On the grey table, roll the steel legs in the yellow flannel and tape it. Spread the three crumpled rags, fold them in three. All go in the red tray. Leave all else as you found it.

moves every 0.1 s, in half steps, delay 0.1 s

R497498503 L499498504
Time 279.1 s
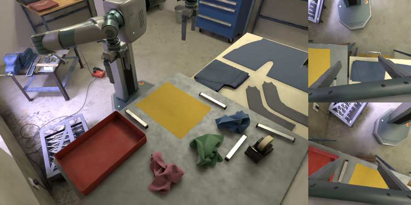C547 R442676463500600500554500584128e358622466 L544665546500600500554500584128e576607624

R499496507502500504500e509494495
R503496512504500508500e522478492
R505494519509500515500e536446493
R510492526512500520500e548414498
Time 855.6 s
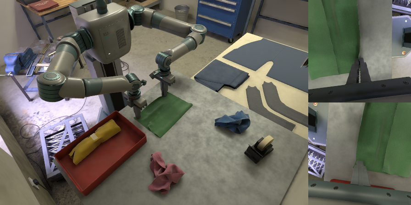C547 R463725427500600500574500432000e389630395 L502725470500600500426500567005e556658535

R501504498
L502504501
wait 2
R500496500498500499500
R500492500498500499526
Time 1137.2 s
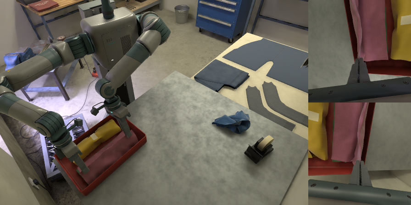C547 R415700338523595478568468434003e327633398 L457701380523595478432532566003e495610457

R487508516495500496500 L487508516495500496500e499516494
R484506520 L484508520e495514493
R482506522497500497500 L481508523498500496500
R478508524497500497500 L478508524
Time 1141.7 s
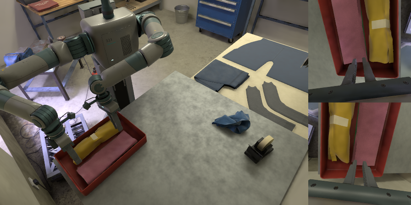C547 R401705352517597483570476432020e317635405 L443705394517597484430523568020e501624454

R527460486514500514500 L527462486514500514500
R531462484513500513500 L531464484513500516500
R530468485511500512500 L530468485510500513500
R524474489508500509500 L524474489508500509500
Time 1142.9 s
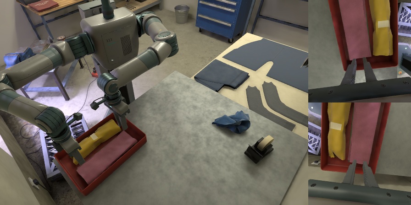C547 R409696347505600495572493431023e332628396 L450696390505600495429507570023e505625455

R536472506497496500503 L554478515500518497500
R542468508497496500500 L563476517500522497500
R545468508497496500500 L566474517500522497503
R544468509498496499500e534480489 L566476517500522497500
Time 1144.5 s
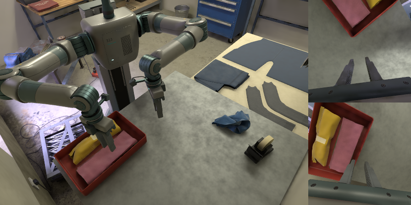C547 R443682355510599488586486451034e355619390 L495686401509599491474511596043e541618473

R577492529494478498500 L579498530501526496500
R580494531494478498500 L580500531501526496500
R580498531493478499500 L579502530501524496505
R583500531493478499500 L577504529501524496500
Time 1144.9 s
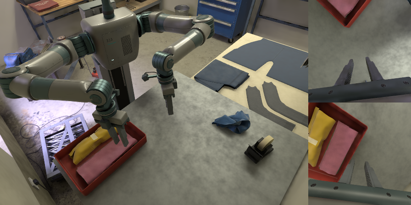C547 R456682359512598486591483463034e364617388 L509686405510599489489512599048e551619481

R583500531493478497503 L577504529499524494500
R585500532493478497500 L574504529499526494500
R585500532493478497500 L573506528501526496504
R586502530493476499500 L570508528502524494500e534508540
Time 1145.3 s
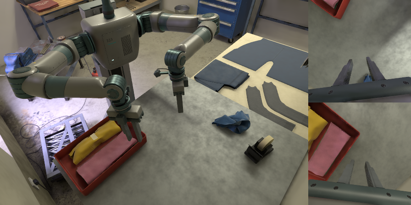C547 R470682363515598484595481476037e374616387 L521686409511599488504512599052e559621489

R587502529493474499500 L570510525502524494500e531508538
R587504529492474501500 L566510523502524494500e528508535
R586504528489472501500 L564510523501524496500
R586506528489472501500e581496511 L559512522501524496500
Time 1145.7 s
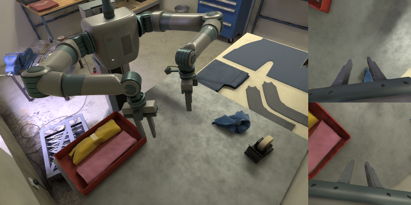C547 R485683367517597482598481491037e386616387 L533688413512598487518510598052e565622496

R586506528489472501500e582500512 L559514522501522496503
R587506526490472502500 L556514519504522495500
R585506525490472502500 L555514518504524495500
R586506523490470502500 L552516519504524495500
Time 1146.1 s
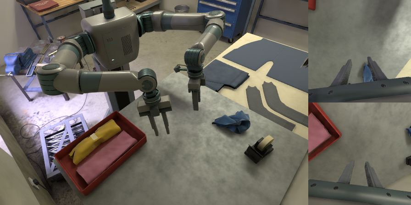C547 R499684371519596479598483508037e399615389 L543691416513598487531509595055e569624502

R586506523489470501500 L550516517501524496500
R586506523489472501500 L549516516501522496500
R586508523490472500500 L549516516501522496503
R586508523492472501500 L547516515502524494500
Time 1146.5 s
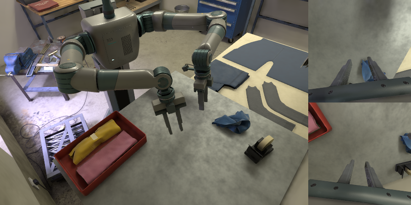C547 R514686375521595477596485525037e413617392 L552694418513598486544507589055e573626507

R583506521490472502500 L547516515502524494500
R572504519492476501500 L538514513501520496500
R554504515492480501500 L531510509501514496500
R531502509 L516506505501508498500
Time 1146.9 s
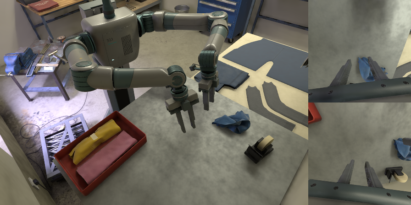C547 R529687378523594476590488541037e427620397 L560697421514598485556505582058e576629512

hold
R502498501 L499498502500502500500
hold
hold
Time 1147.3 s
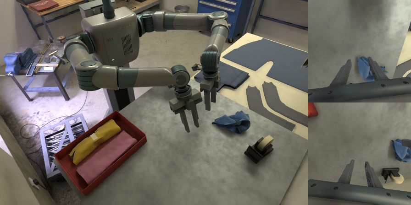C547 R531687378524594476589489544037e429620398 L561698421514598485558504581058e576629512

hold
L497498500
R496498499
R494498498 L494498498
R493498497 L493498497
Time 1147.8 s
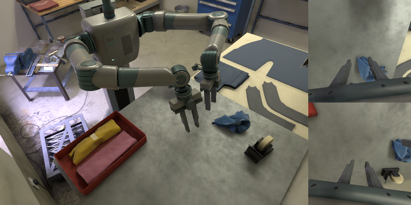C547 R531687379524594475589489544037e429620398 L561698421514598485558504581058e576629513

hold
hold
hold
R497498503
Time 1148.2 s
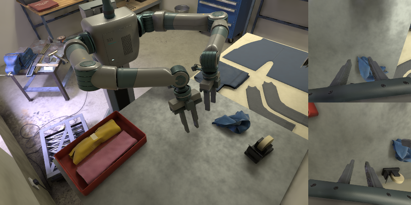C547 R530688378524594476589489544037e429620398 L561698420514598485558504581058e576629512

hold
L500498503500498500500
L509496502500492500500
L522492505499484502497
L538488507497474503500
L551484510496466505500
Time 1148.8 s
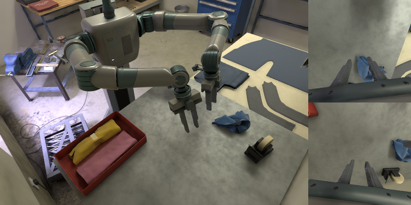C547 R530688378524594476589489544037e429620398 L563697421514598486554505584055e576629512

L560484512495462506500
L562484512493460505496
L562486512493458505500
L561488510495458506500
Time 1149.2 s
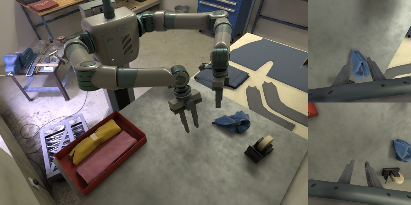C547 R530687378524594475589489544037e429620398 L573695422514598486534509594051e578629516

L561490510495458506500
L560492512496458505497e500496503
L560496512496460505500
L558498511496462505500
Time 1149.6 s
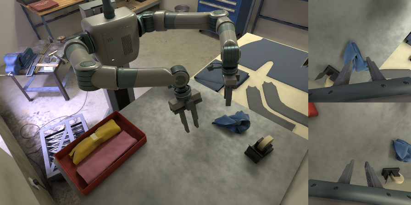C547 R530688378524594475589489544037e429620398 L583694424513598487510512599048e579629518

L557500512496464505500
L555504511496464505496
L554506513496464505500
L554508513496464505500
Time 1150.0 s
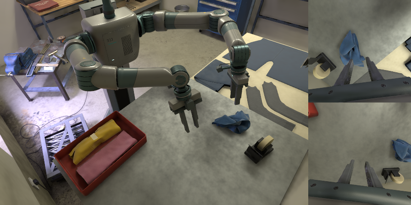C547 R531687378524594475589489544037e429620398 L595695425513598488486514598044e579630519

L554510513496466505500
L554512513496466505497
L552516511496466505500
L551516513497466503500
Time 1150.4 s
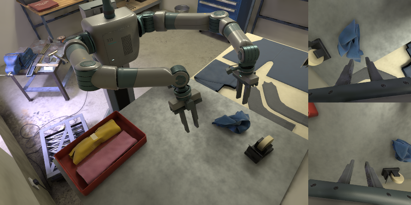C547 R530687378524594475589489544037e429620398 L603697427512599488468515594041e579631519

L551516513497466503500
L550516512497468503500
L542514511497472503500
L532512508497478503497
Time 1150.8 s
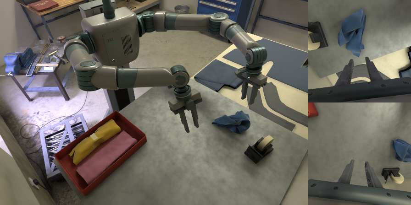C547 R530687378524594475589489544037e429620398 L613700429511599489449515584041e579634518

hold
hold
L499496502
hold
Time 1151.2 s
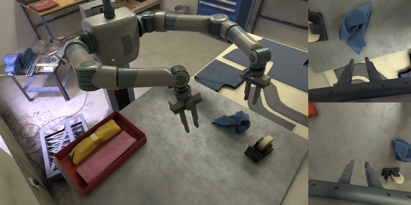C547 R530687378524594475589489544037e429620398 L615701429511599489444515581038e579635518

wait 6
L496496502
hold
hold
L497504497502496501503
L497512495503494503506
L497524488503492505500
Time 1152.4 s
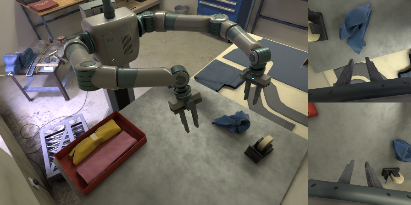C547 R530687378524594475589489544037e429620398 L616702429511599490443515581044e579635518

L497530485505490507503
L497536485507488508500
L495536483508488509500
L497534485507490508500
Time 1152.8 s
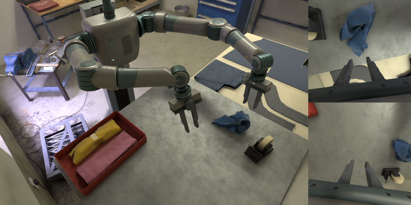C547 R530688378524594475589489544037e429620398 L616707427507600493438509578047e576638511

L496532486507492508504
L495530491505492504500
L493528492505494504500
L495528496505496504500
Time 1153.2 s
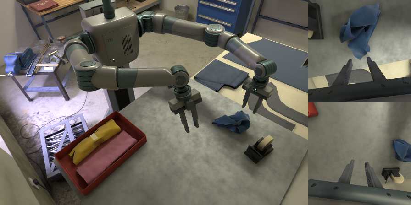C547 R530688378524594475589489544037e429620398 L615713424503600497434504575051e571642502

L495524496505496504503
L494520498
L493514499502498501500
L493508502
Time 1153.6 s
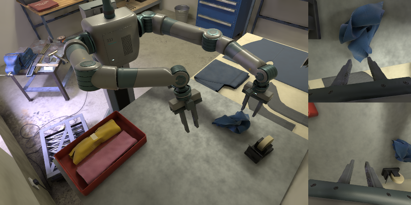C547 R530688378524594475589489544037e429620398 L615718423500600500432500573054e567645495

L495502503500498500500
L495498503
hold
hold
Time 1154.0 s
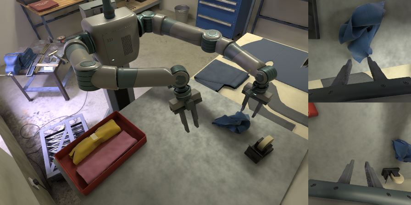C547 R530687378524594475589489544037e429620398 L615718423500600500432500573054e566646494

hold
hold
L493496505
hold
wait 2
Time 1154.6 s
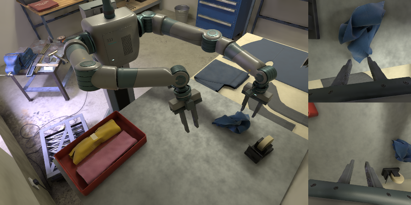C547 R530688378524594475589489544037e429620398 L615718423500600500432500573054e567646494

L497508507500502500500
L498518509
L498524509
L497522507
L496518505
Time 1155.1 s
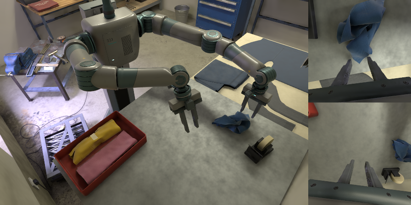C547 R530688378524594475589489544037e429620398 L616721424500600500432500573054e567648495

L496512505
hold
hold
hold
